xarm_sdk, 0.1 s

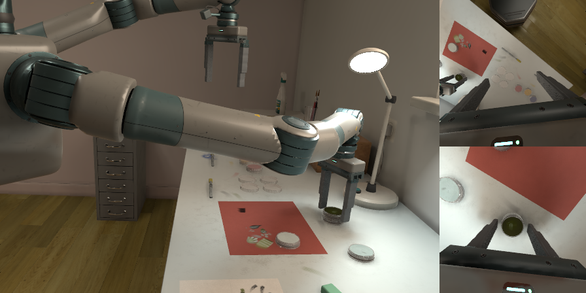R 728 -486 30, 0 0 -100, 34 94 0, 81. L 668 -92 358, 0 0 -100, 0 100 0, 128. Camera -227 -903 494, 71 65 -28, 68 -73 5
right.set_servo_cartesian([727.8, -486.2, 30.0, -180.0, -0.2, 159.9])
right.set_gripper_position(536)
left.set_servo_cartesian([667.6, -91.9, 358.3, 179.9, -0.1, -179.9])
left.set_gripper_position(850)

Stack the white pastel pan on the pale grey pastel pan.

right.set_servo_cartesian([727.6, -486.6, 35.4, -179.9, 0.0, 159.8])
left.set_servo_cartesian([667.7, -92.0, 358.2, 179.9, -0.1, -179.9])
